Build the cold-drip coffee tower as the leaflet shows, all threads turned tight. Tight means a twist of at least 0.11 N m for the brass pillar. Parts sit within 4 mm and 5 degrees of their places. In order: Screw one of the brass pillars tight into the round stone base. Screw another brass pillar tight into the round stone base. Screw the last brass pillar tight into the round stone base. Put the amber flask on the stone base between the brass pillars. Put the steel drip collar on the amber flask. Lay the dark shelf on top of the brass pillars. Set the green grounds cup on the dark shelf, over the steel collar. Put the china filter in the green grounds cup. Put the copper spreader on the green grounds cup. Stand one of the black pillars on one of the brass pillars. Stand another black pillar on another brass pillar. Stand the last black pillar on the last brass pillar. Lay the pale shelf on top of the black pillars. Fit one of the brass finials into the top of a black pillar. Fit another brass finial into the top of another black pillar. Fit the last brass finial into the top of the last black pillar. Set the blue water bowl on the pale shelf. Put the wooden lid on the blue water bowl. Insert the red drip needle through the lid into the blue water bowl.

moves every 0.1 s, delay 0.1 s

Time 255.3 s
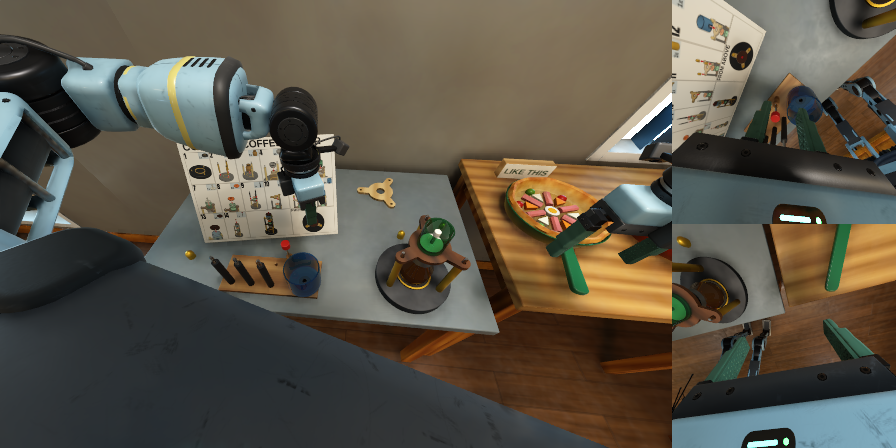C552 R603582298500600499599500489104e633532227 L476598334501600500537500407036e399530316 E520552

L440513512
L440512512
L440514512
L440513513
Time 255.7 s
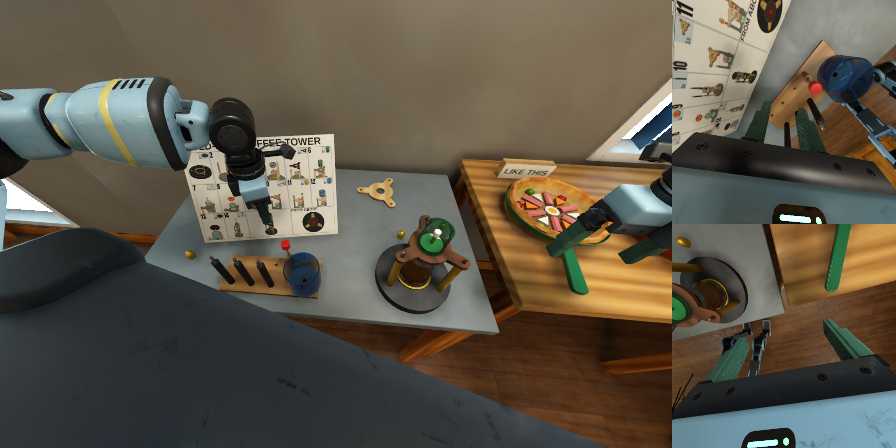C552 R603582298500600499599500489104e633532227 L449604339500600500536500407036e379536303 E520552

L440513513
L440513512500500500500
L441512513
L440513513
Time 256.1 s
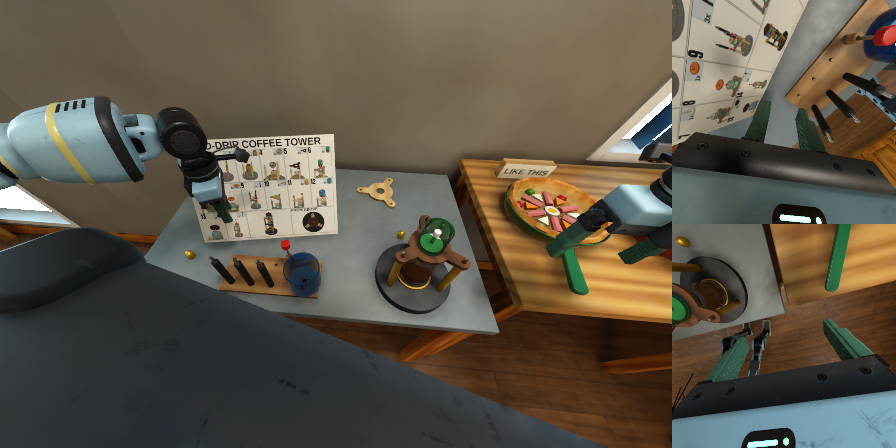C552 R603582298500600499599500489104e633532227 L423610344501600500536500407036e367542290 E520552

L440513513
L439514512
L441515512
L441517512
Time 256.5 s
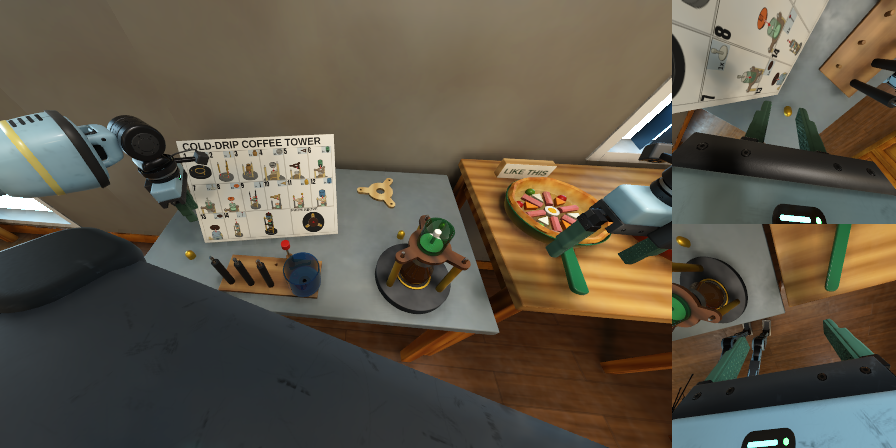C552 R603582298500600499599500489104e633532227 L396616349501600500536499407036e362544281 E520552

L441519513
L442520512
L443520512
L445519512e507501514
